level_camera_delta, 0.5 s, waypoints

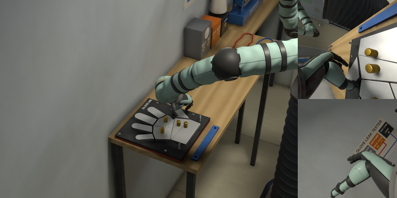R 293 614 1604, -90 -17 -41, -42 5 91, 81, tips 13 -10 103, 18 89 104, 3 89 105. L 95 1061 1329, -21 92 33, -86 -1 -50, 32, tips 12 -9 105, 12 -71 105, 5 -36 58. Base. Camera 1096, -1 60 80, 100 2 0

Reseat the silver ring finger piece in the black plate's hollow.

R501500500500500500500 L500458500500499500501t500500500i500501500m500499503 B500499500
